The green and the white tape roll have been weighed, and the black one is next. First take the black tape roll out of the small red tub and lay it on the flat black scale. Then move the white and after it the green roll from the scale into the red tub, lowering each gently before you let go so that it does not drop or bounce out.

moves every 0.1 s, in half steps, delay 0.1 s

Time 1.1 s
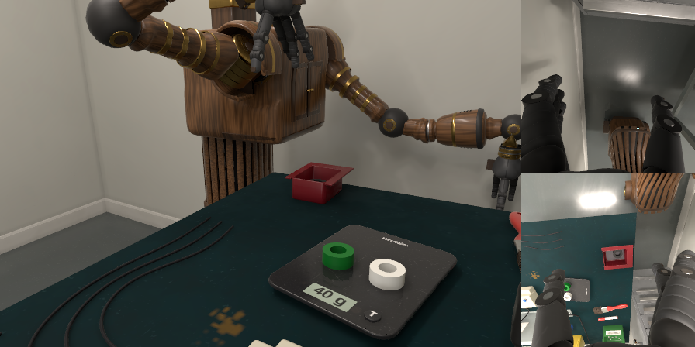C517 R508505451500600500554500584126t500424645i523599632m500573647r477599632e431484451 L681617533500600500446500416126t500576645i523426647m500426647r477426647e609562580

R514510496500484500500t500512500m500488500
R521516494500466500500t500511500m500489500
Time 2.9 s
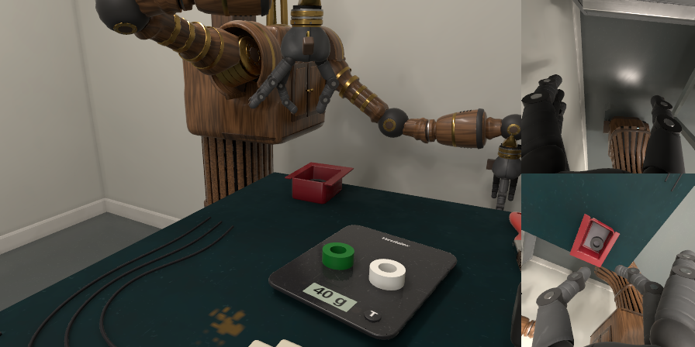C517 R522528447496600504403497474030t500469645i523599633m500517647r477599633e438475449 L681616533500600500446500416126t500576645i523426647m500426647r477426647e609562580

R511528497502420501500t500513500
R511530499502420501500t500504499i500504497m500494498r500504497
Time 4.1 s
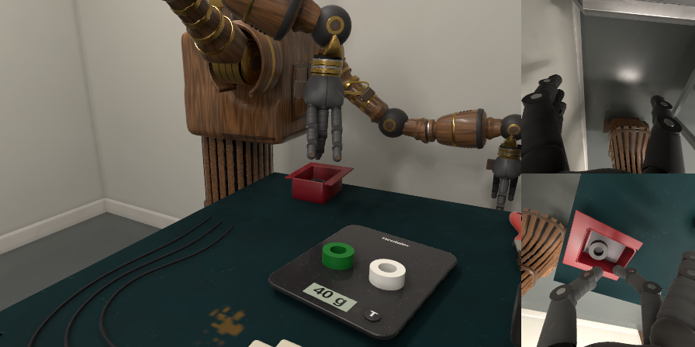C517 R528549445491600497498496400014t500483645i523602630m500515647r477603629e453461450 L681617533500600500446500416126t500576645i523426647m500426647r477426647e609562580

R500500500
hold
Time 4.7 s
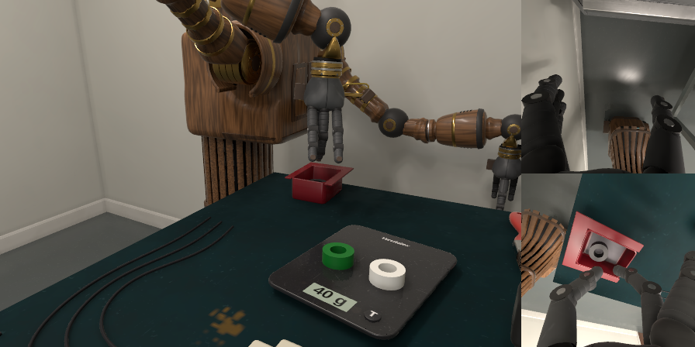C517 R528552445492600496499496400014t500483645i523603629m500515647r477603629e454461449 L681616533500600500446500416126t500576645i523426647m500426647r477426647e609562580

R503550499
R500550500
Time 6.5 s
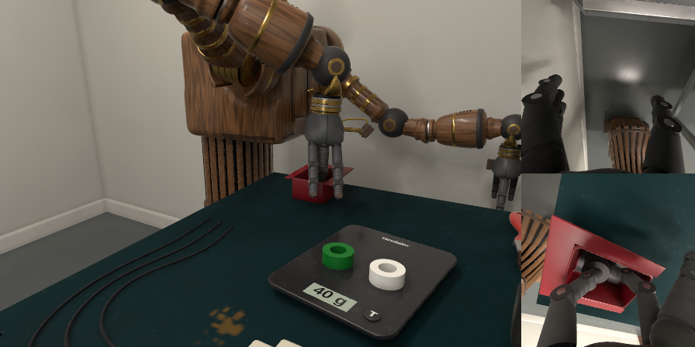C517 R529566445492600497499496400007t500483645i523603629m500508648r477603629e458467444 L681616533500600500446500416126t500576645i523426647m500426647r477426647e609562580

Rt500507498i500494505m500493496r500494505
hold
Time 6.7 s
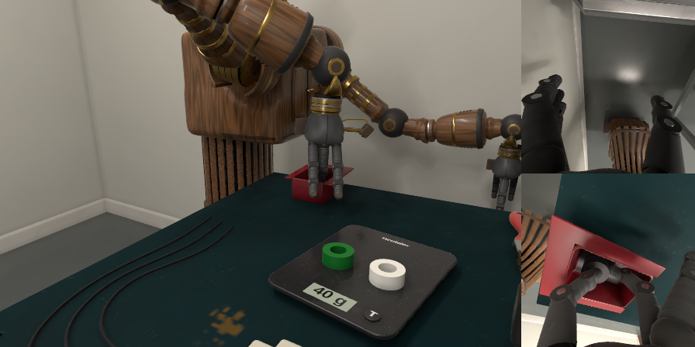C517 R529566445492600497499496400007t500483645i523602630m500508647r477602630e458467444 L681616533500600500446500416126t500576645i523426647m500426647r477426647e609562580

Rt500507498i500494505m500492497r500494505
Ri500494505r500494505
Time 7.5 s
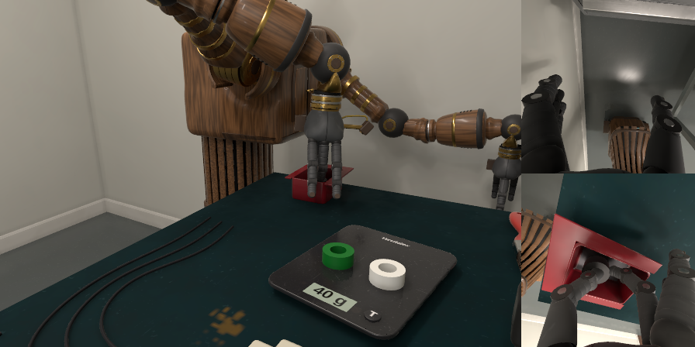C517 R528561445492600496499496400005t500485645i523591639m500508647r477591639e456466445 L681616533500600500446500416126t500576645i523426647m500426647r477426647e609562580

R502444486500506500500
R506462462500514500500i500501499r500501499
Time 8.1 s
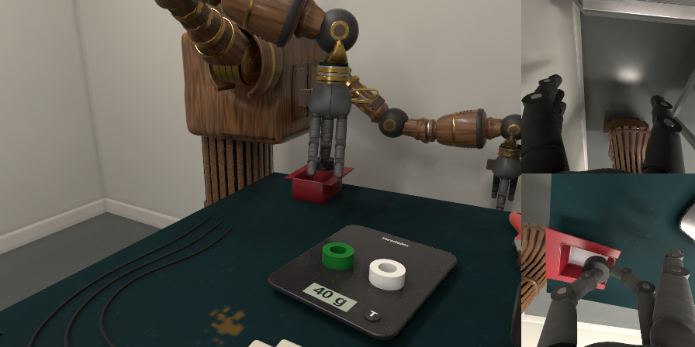C517 R531550429493600498480496402005t500485645i523588641m500508647r477588641e457462447 L681616533500600500446500416126t500576645i523426647m500426647r477426647e609562580

R514496404497532495500
R514498402497532495500
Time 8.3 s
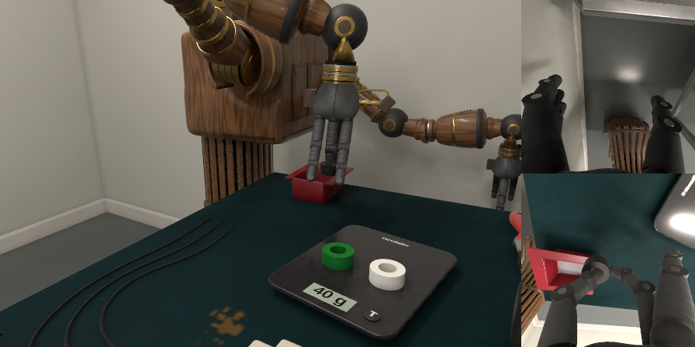C517 R532550419494600498468497405005t500485645i523587641m500508647r477588641e461460446 L681616533500600500446500416126t500576645i523426647m500426647r477426647e609562580

R514498402497532497500
R514500402497530497500
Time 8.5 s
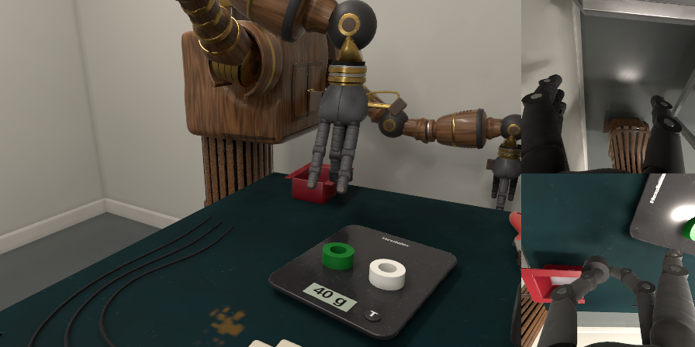C517 R534550408495600499456497410005t500485645i523587641m500508647r477588641e468459445 L681616533500600500446500416126t500576645i523426647m500426647r477426647e609562580

R514502402497528497500
R512504401497526497500
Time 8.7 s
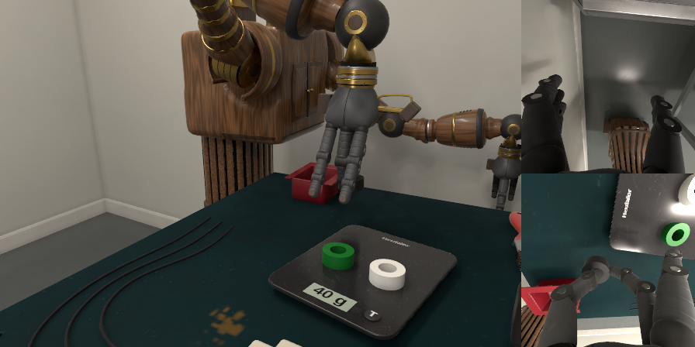C517 R535550397496600499446497416005t500485645i523587641m500508647r477588641e476459444 L681617533500600500446500416126t500576645i523426647m500426647r477426647e609562580

R513506406497522497500
R512506414496518499500
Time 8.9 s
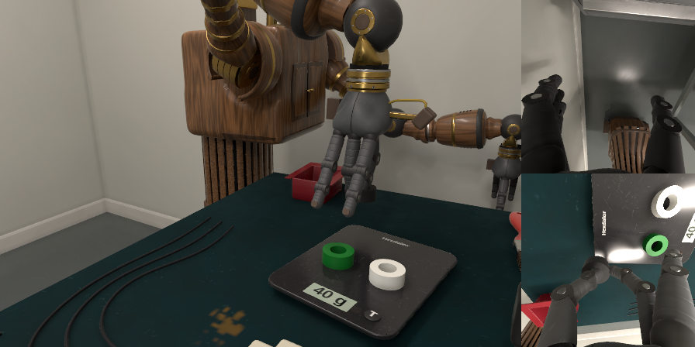C517 R537551386497600498438497421005t500485645i523587641m500508647r477588641e484461442 L681616533500600500446500416126t500576645i523426647m500426647r477426647e609562580

R510504430496512499500
R508504448498506499500
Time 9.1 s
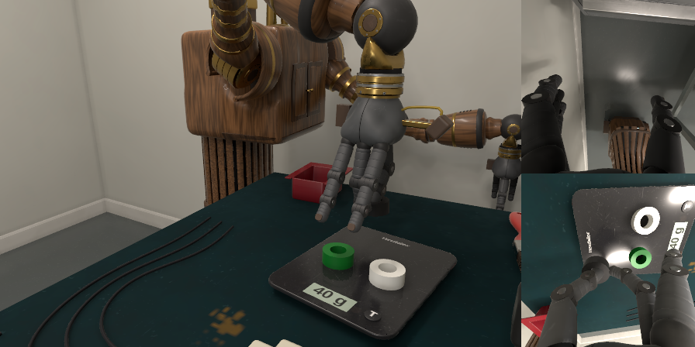C517 R538551377497600498433496425005t500485645i523587641m500508647r477588641e491464441 L681617533500600500446500416126t500576645i523426647m500426647r477426647e609562580

R504504468
R502502488498502499500
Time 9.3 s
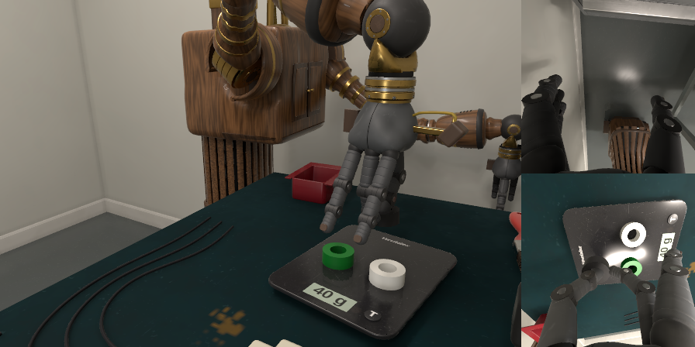C517 R539552372497600498432496427005t500485645i523587641m500508647r477588641e495466440 L681617533500600500446500416126t500576645i523426647m500426647r477426647e609562580

hold
R497496501
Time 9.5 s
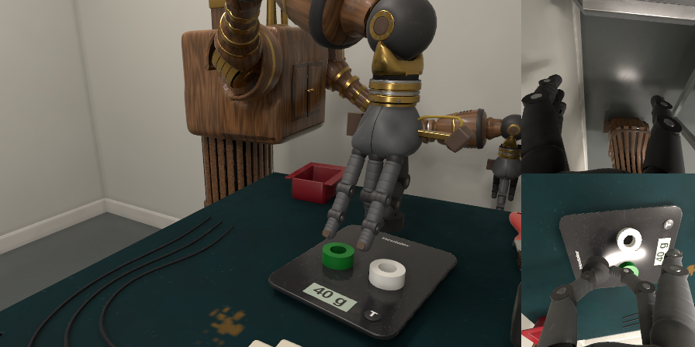C517 R540552371497600497432496427005t500485645i523587641m500508647r477588641e495466440 L681617533500600500446500416126t500576645i523426647m500426647r477426647e609562580

hold
hold
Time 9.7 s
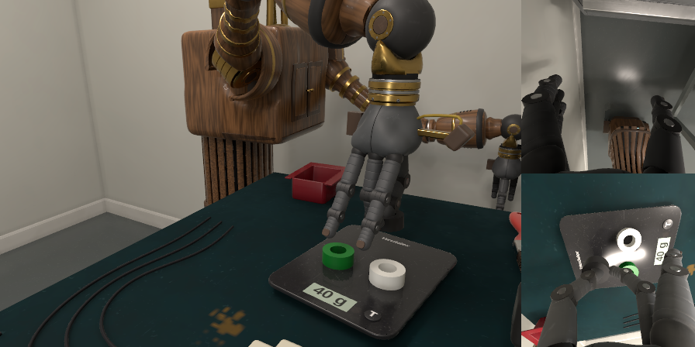C517 R539552371497600497432496427005t500485645i523587641m500508647r477588641e495466440 L681616533500600500446500416126t500576645i523426647m500426647r477426647e609562580

R499516504
R500530506
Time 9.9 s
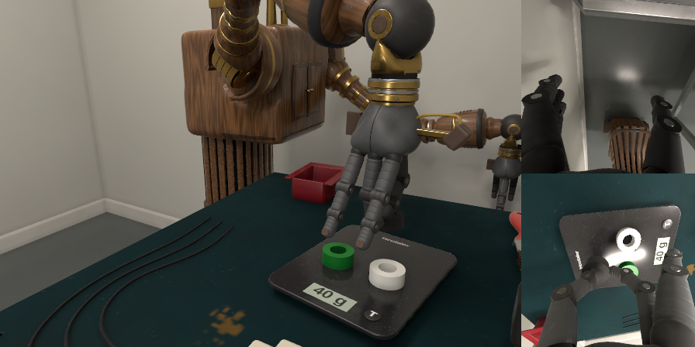C517 R539552371497600497432496427005t500485645i523587641m500508647r477588641e495467440 L681617533500600500446500416126t500576645i523426647m500426647r477426647e609562580

R499538504
R499536502
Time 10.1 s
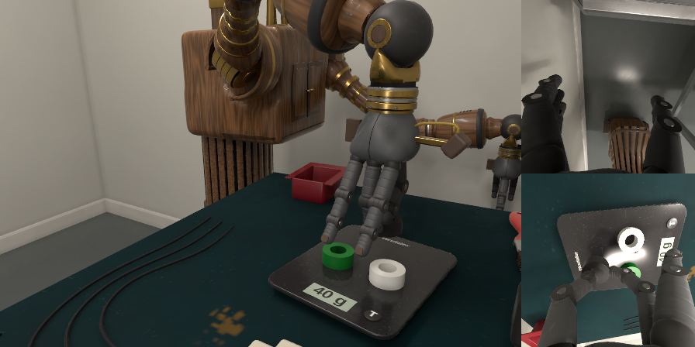C517 R539557372497600497432496427005t500485645i523587641m500508647r477588641e495468439 L681616533500600500446500416126t500576645i523426647m500426647r477426647e609562580

R500528500
R500518500
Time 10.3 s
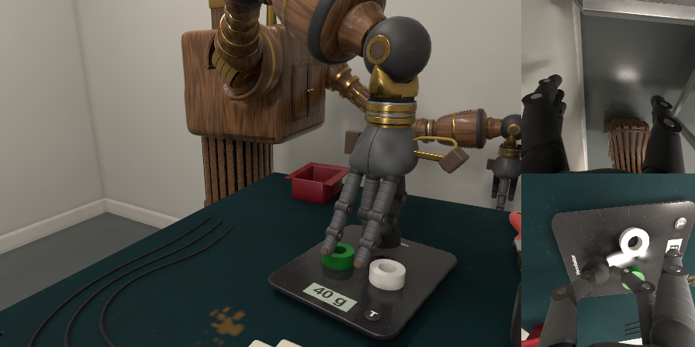C517 R539561372497600497432496427005t500485645i523587641m500508647r477588641e496469439 L681616533500600500446500416126t500576645i523426647m500426647r477426647e609562580

R500510500
R499508502
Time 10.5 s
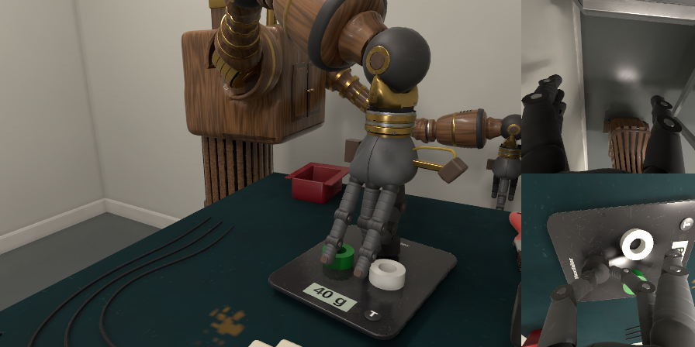C517 R539562372497600497432496427005t500485645i523587641m500508647r477588641e496470438 L681616533500600500446500416126t500576645i523426647m500426647r477426647e609562580

hold
hold
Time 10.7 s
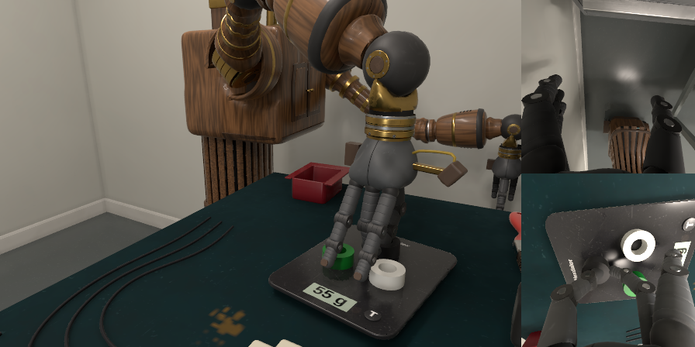C517 R539563372497600497432496427005t500485645i523587641m500508647r477588641e496470438 L681616533500600500446500416126t500576645i523426647m500426647r477426647e609562580

Rt500504499i500503498m500494498r500503498
Rt500501499i500501499m500498499r500501499
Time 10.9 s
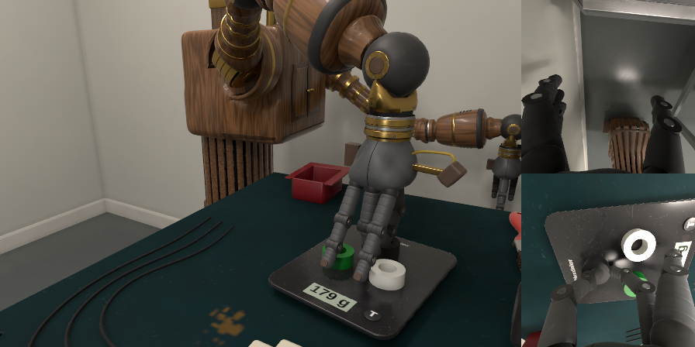C517 R539563372497600497432496427005t500485645i523587641m500508647r477588641e496470438 L681616533500600500446500416126t500576645i523426647m500426647r477426647e609562580

Rt500499500i500501500m500501500r500501500
Rt500498500m500502500
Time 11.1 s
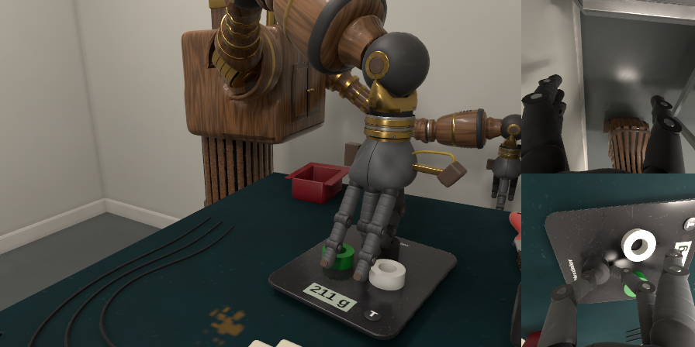C517 R539563372497600497432496427006t500484645i523587642m500508647r477587641e496470438 L681617533500600500446500416126t500576645i523426647m500426647r477426647e609562580

Rt500496500m500503500
Rm500503500
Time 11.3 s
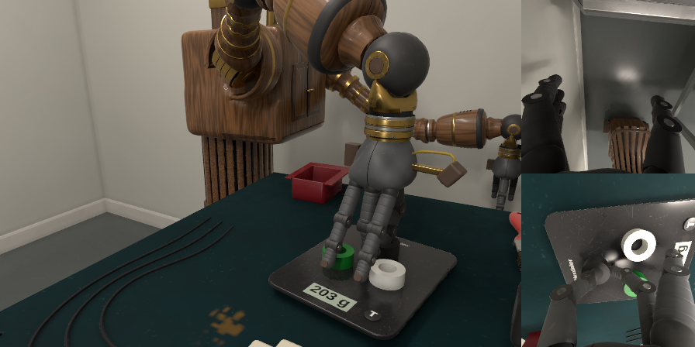C517 R539563372497600497432496427008t500484645i523587641m500510647r477587641e496470438 L681616533500600500446500416126t500576645i523426647m500426647r477426647e609562580

Ri500499501
Rt500497500i500498502
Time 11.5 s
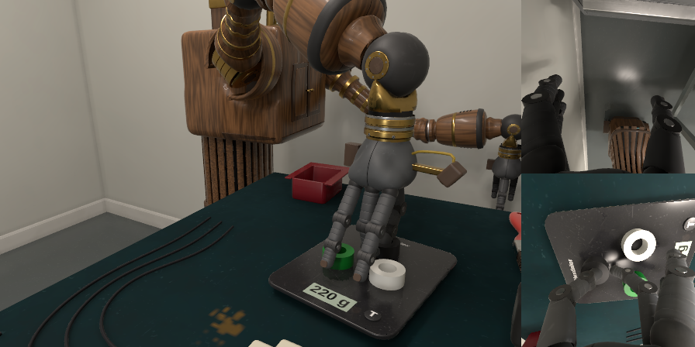C517 R539563372497600497432496427012t500482644i523588641m500511647r477588641e496470438 L681616533500600500446500416126t500576645i523426647m500426647r477426647e609562580

Ri500498501
Ri500501500
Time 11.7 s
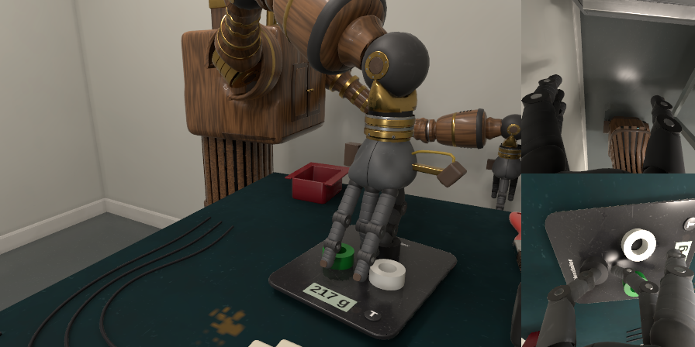C517 R539563372497600497432496427014t500481644i523587641m500512647r477588640e496470438 L681616533500600500446500416126t500576645i523426647m500426647r477426647e609562580

Ri500502499
hold
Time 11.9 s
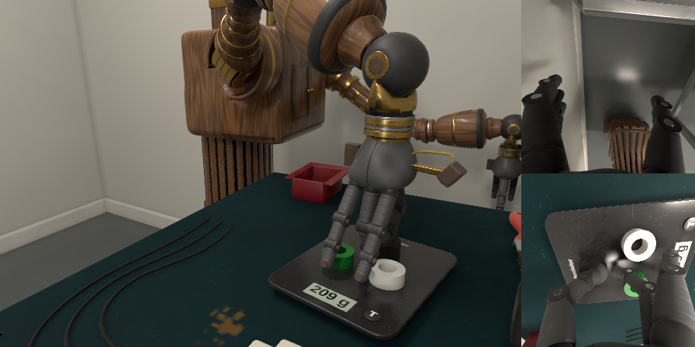C517 R539563372497600497432496427014t500480644i523585643m500512647r477588640e496470438 L681616533500600500446500416126t500576645i523426647m500426647r477426647e609562580

hold
R500482500t500499501
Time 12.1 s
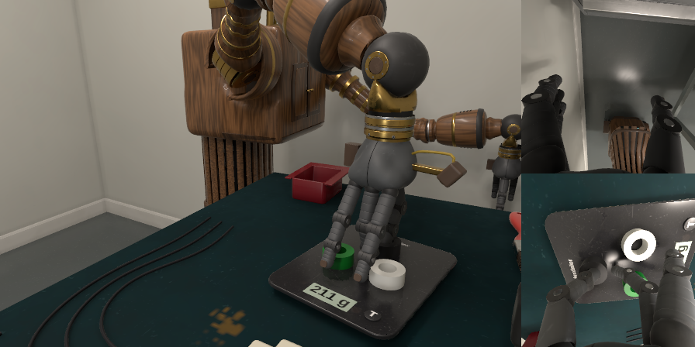C517 R539563372497600497432496427014t500480644i523587641m500512647r477588640e496470438 L681616533500600500446500416126t500576645i523426647m500426647r477426647e609562580

R499464497
R498452493499508497500t500501501i500504498m500503500r500502499
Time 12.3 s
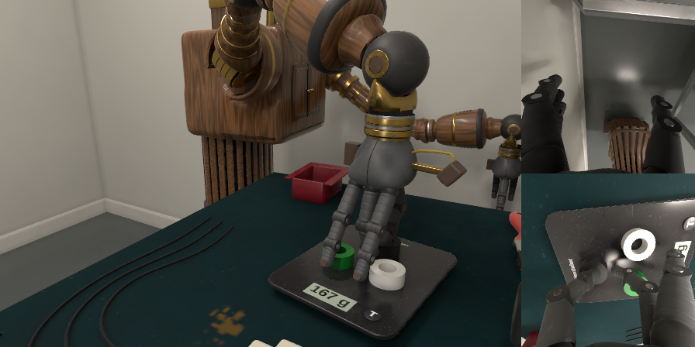C517 R539559371497600497432496427015t500479645i523588641m500512647r477588640e496469439 L681617533500600500446500416126t500576645i523426647m500426647r477426647e609562580

R493452487499520497500t500503500i500508494r500509494
R487466475497534495500t500504500i500510492r500510493
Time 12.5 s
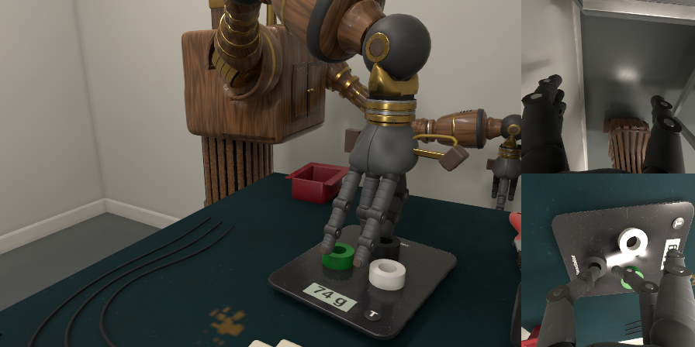C517 R539555371498600497428496430016t500479645i523589640m500513647r477589640e494467439 L681617533500600500446500416126t500576645i523426647m500426647r477426647e609562580

R483480461496546492500i500507495r500506495
R482492457496550492500r500504496
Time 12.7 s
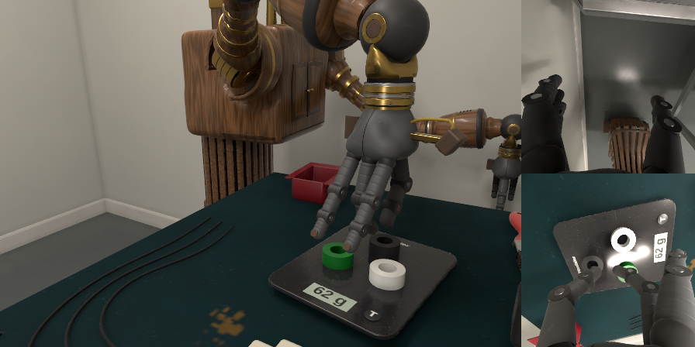C517 R537552367500600496419497442015t500482645i523592638m500515647r477596635e494468439 L681616533500600500446500416126t500576645i523426647m500426647r477426647e609562580

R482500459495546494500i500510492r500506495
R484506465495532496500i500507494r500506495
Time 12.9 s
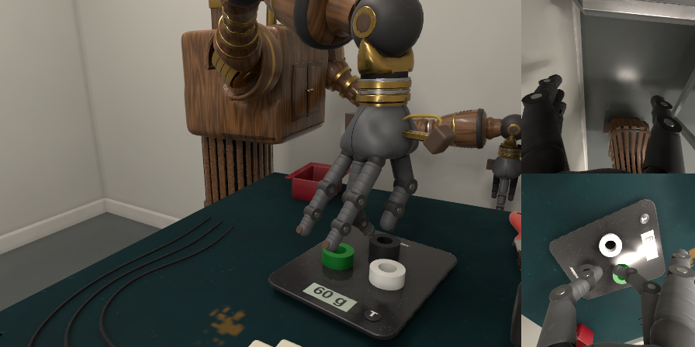C517 R535552361502600494407499462014t500483645i523596635m500515647r477598633e494471438 L681616533500600500446500416126t500576645i523426647m500426647r477426647e609562580

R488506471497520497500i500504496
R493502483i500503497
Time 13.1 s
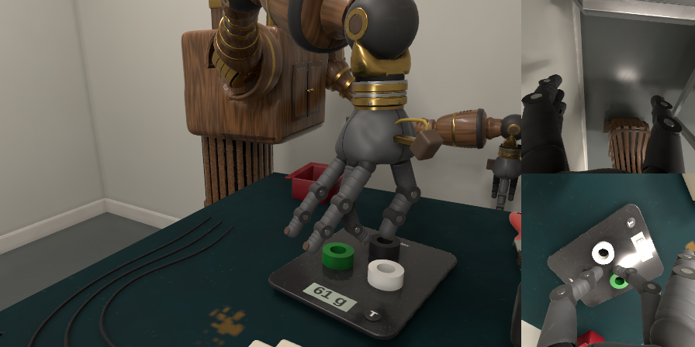C517 R534552359502600493405500468014t500483645i523600632m500515647r477602630e495473437 L681616533500600500446500416126t500576645i523426647m500426647r477426647e609562580

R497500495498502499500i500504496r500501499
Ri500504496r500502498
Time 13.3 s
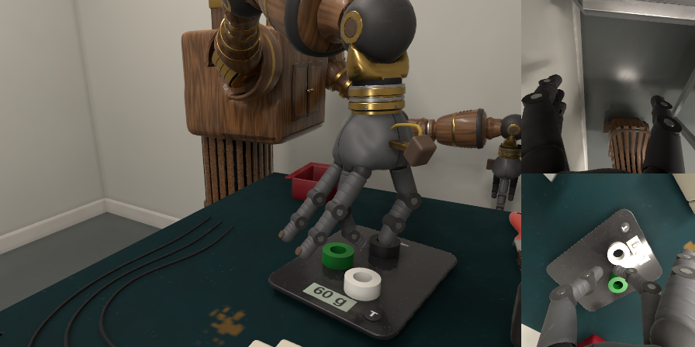C517 R533553357503600492404500471014t500483645i523598633m500515647r477601631e495474437 L681617533500600500446500416126t500576645i523426647m500426647r477426647e609562580

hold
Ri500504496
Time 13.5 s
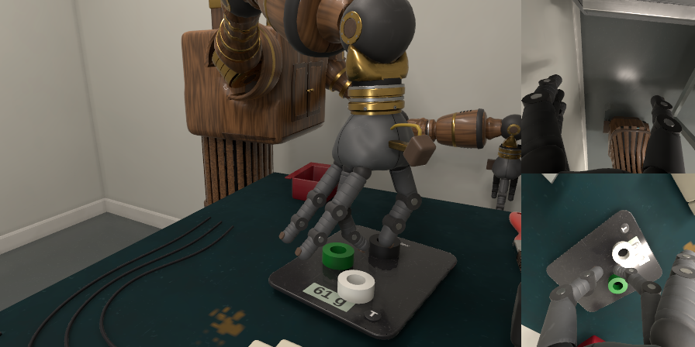C517 R533553357503600492404500471014t500483645i523599633m500515647r477601631e495473437 L681616533500600500446500416126t500576645i523426647m500426647r477426647e609562580

Ri500504496r500503497
R490500497500502500500i500504496
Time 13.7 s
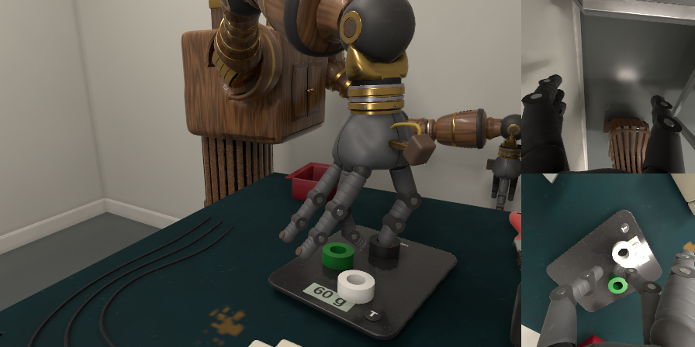C517 R533553357503600492404500471014t500483645i523598633m500515647r477601631e495473437 L681617533500600500446500416126t500576645i523426647m500426647r477426647e609562580

R476502488500506500500
R462508480500512500500
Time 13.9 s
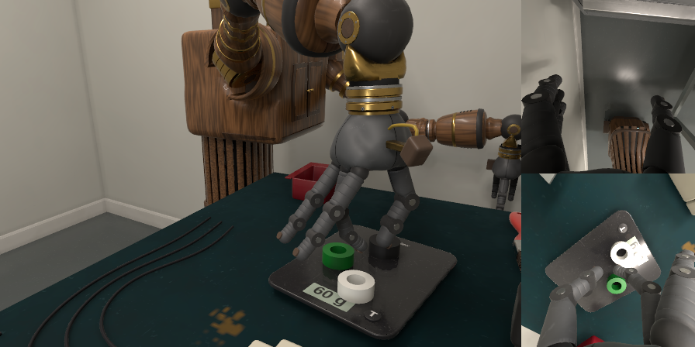C517 R531553356503600492404500473014t500483645i523598633m500515647r477601631e494474436 L681617533500600500446500416126t500576645i523426647m500426647r477426647e609562580

R455516475500520500500
R459524479500522500500i500504496
